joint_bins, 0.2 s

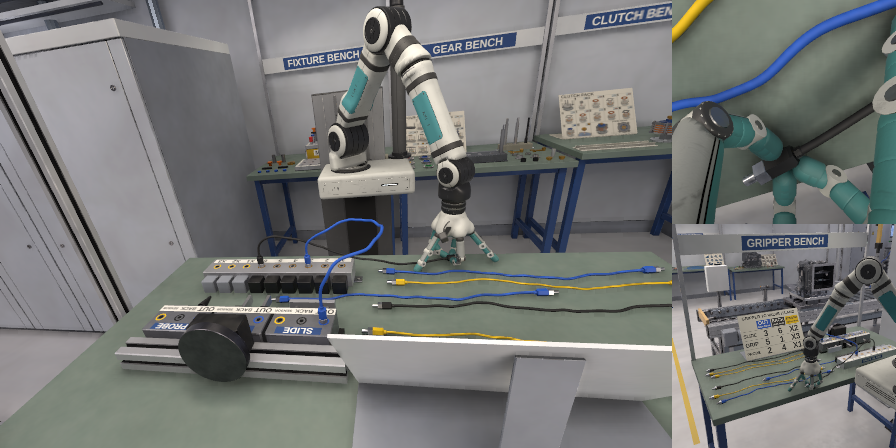R joints -40 30 122 -1 28 -150, 393 282 1, 0 0 -100, -98 -18 0, 14, tips 0 -16 132, 105 -34 136, 8 12 132, -8 12 132, -107 -35 135. Torso joints 659. Base. Camera 1152 87 473, -90 -14 -41, -10 99 -11

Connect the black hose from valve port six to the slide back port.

128 128 128 128 128 128 0 128 128 128 128 128 128 128 128 128 128 128 128 129 128 128 128 128 128 128
